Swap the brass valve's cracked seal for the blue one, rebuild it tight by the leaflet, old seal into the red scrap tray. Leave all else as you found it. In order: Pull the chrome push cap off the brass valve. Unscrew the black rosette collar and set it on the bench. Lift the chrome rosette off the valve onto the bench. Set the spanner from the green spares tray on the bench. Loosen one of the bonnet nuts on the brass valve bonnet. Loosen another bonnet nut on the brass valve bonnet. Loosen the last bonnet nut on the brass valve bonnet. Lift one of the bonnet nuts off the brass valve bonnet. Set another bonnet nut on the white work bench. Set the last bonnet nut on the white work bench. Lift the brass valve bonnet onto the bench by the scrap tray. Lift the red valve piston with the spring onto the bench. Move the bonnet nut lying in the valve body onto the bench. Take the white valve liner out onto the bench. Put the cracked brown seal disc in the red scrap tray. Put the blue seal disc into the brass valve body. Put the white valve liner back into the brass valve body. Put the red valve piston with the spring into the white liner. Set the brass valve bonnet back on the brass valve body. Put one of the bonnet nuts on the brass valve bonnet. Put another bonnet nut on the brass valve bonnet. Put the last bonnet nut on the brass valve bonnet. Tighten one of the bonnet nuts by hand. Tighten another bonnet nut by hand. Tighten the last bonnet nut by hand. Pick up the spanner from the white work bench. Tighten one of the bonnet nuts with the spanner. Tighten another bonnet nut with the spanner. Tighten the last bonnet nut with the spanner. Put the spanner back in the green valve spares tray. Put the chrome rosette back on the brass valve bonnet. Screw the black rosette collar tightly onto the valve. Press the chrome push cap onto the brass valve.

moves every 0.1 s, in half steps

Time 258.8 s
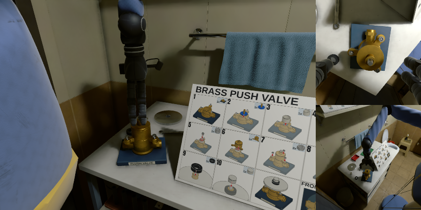C525 R479574404500600500503500400130t500423677i515575678m485575678e567435368

R496546501500502500500
R498550500e492536508
R498552500
R496548501
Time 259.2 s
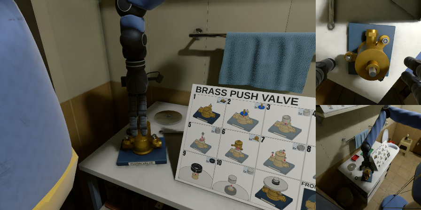C525 R479585405500600500502500400130t500423677i515575678m485575678e565442370

R498540499
R498524500
R498510499
hold
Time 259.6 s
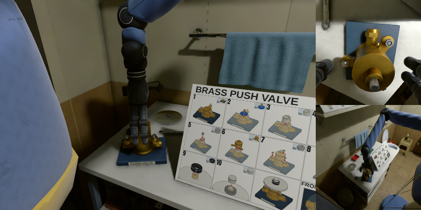C525 R479591405500600500503500400130t500423677i515575678m485575678e564447371

R496498499
R496498499
R501498494
R519504467
